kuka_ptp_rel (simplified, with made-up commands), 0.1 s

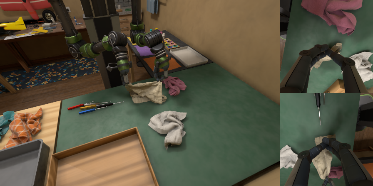R joints -43 0 115 -27 -85 -140, 418 26 131, 0 0 -100, -100 4 0, 0, tips 0 -4 144, 12 -2 146, -12 5 147. L joints -3 -11 124 -17 -76 -155, 441 234 117, 0 0 -100, 92 40 0, 0, tips 0 4 144, 12 -3 146, -12 -6 146. Torso joints 658. Base. Camera 985 -63 600, -69 21 -70, 32 95 -4

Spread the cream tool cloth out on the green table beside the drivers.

L: PTP_REL {A1 -0.03, A2 0.04, A3 0.11, A4 -0.01, A5 -0.15, A6 -0.02}
